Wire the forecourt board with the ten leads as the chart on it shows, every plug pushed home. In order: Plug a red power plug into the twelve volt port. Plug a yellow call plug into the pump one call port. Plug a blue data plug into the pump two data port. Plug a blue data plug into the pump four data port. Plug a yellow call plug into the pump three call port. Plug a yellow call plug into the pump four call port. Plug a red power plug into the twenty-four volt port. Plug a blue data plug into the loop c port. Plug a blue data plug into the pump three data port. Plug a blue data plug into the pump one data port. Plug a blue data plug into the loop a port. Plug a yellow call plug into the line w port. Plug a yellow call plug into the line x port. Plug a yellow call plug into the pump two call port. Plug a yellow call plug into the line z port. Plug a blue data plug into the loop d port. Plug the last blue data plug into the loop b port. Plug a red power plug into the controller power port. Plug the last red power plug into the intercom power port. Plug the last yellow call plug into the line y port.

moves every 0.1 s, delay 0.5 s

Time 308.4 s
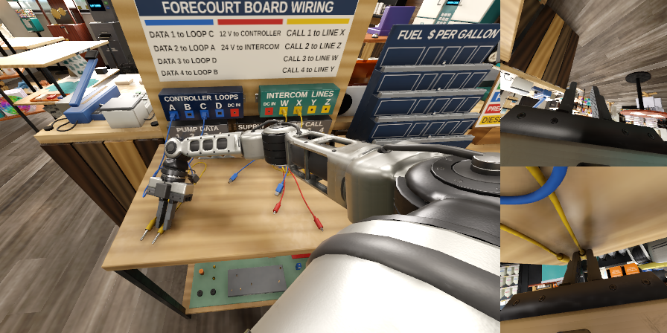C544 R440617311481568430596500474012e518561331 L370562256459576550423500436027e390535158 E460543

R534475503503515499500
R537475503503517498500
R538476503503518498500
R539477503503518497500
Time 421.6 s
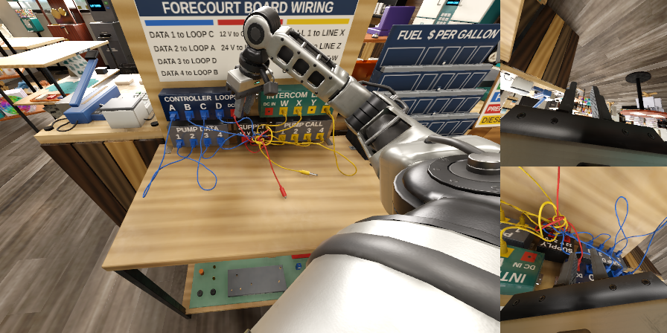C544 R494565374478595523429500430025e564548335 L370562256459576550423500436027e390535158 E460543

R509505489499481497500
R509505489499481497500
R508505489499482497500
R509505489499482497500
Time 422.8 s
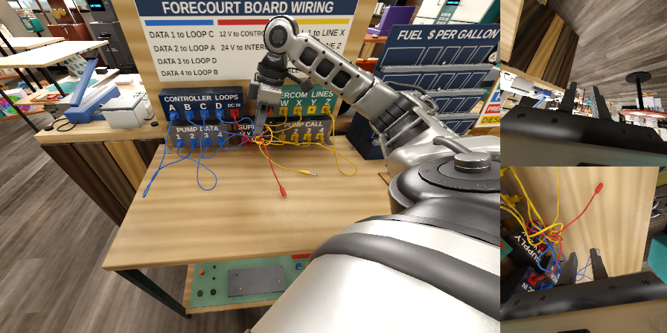C544 R505570359481598499505500400025e575546331 L370562256459576550423500436027e390535158 E460543

R509505489501481497500
R508505489501481497500
R508505489502482497500
R509505490502482497500
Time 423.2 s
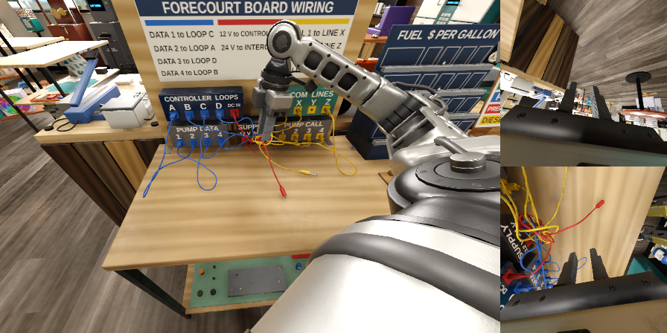C544 R509572354486599496533500406025e578545329 L370562256459576550423500436027e390535158 E460543

R509506491502482498500
R508508493502482498500
R506510495503482498500
R506511496503482498500
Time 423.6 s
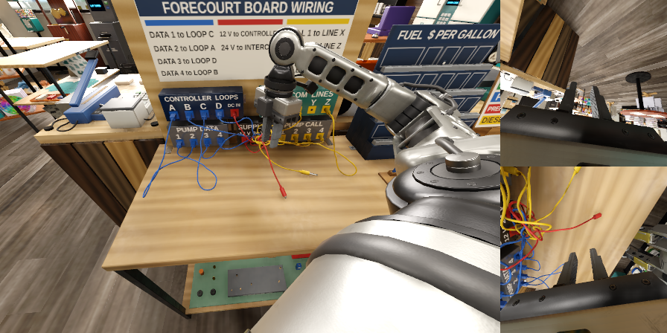C544 R513574349492600494558500419025e581545328 L370562256459576550423500436027e390535158 E460543

R506511498503482498500
R506512498503481498500
R505512498503481499500
R505512498503482499500
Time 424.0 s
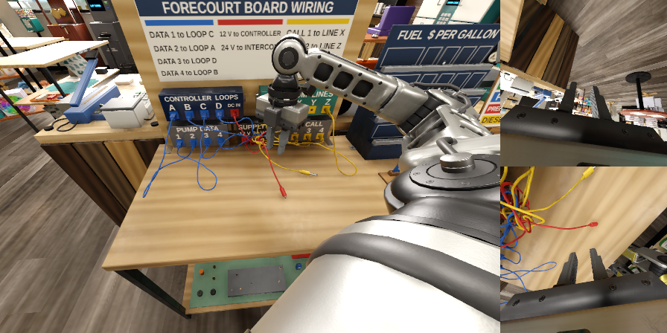C544 R517577345497600496578500438025e584543326 L370562256459576550423500436027e390535158 E460543

R506512499503482499500
R506512498503482500500
R506512498504482500500
R505512498504482500500
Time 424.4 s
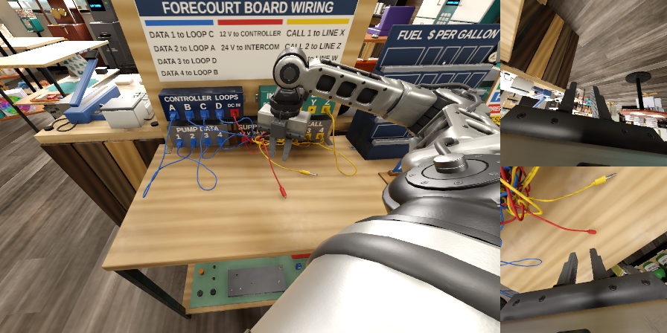C544 R519582344500600500591500458025e587542324 L370562256459576550423500436027e390535158 E460543

R505513499503481500500
R504515500503481501500
R503518502503482501500
R501520504503483501500
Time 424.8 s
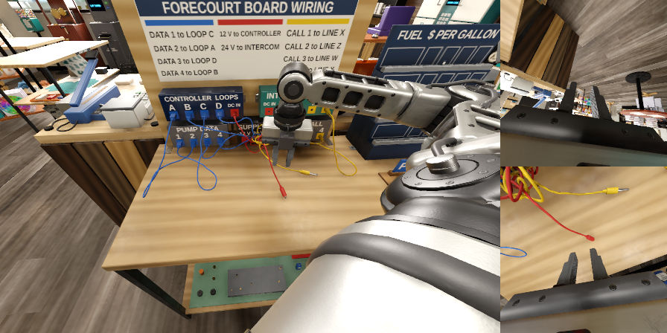C544 R522588343501600506599500489025e591539321 L370562256459576550423500436027e390535158 E460543

R500522506503483501500
R499519507502486501500
R499513505501491500500
R499507502501495500500
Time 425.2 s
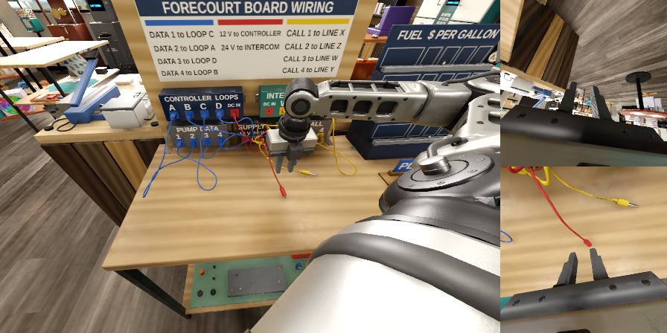C544 R524593342499599510599500514025e594534318 L370562256459576550423500436027e390535158 E460543

R500503501
hold
R500500500
hold
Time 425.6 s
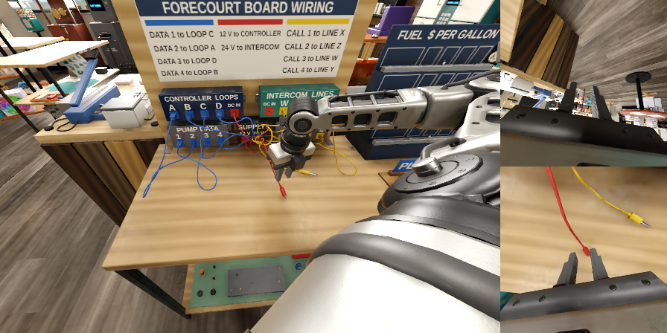C544 R524603345494599513591500541025e595533317 L370562256459576550423500436027e390535158 E460543

hold
R500501499
R501503499500499500500
R502509497499496500500
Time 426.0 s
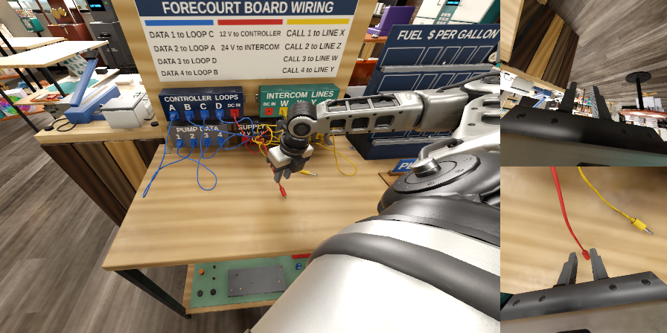C544 R524604345493599514589500545025e595534317 L370562256459576550423500436027e390535158 E460543

R504515495499494500500
R504518494499494500500
R503519495499495499500
R502516497500497500500
R501513499500499500500
R500507500
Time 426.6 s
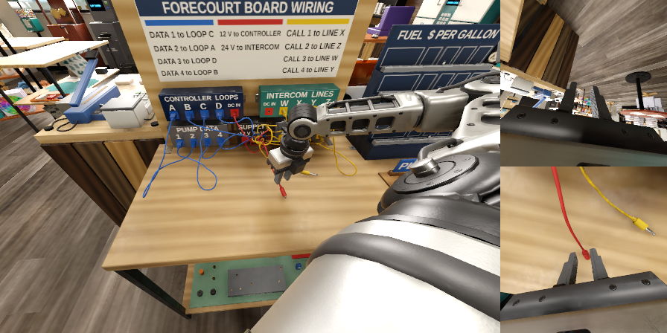C544 R524606345493599513588500547025e595534317 L370562256459576550423500436027e390535158 E460543

R500503500
R500501500
hold
R500500500500500500476
